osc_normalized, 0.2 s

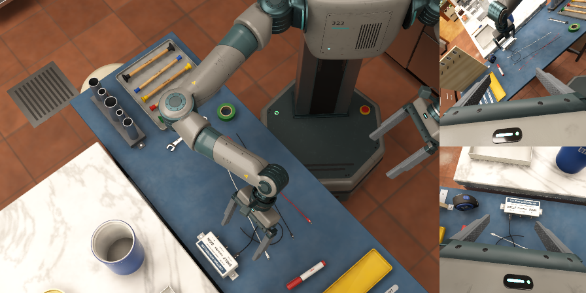R 710 -360 101, 34 -34 -88, -77 -63 -5, 128. L 546 28 306, 32 -69 -65, -94 -15 -30, 128. Camera 1167 -322 1693, -43 -6 -90, 0 100 -6

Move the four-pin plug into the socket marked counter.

[0.042, 0.012, 0.020, -0.079, -0.009, -0.016, -1.00, -0.001, 0.002, 0.001, 0.000, 0.000, 0.000, -1.00]
